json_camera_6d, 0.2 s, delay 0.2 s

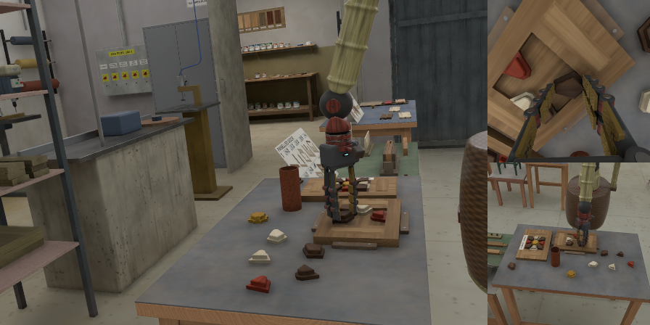R 263 121 1204, 11 97 23, -90 19 -39, 48. Base. Camera 469, -11 -97 -22
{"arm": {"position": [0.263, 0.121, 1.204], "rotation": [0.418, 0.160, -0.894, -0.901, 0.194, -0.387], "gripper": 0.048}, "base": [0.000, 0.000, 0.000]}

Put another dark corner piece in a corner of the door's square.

{"arm": {"position": [0.264, 0.132, 1.206], "rotation": [0.419, 0.160, -0.894, -0.901, 0.193, -0.387], "gripper": 0.041}, "base": [0.000, 0.000, 0.000]}
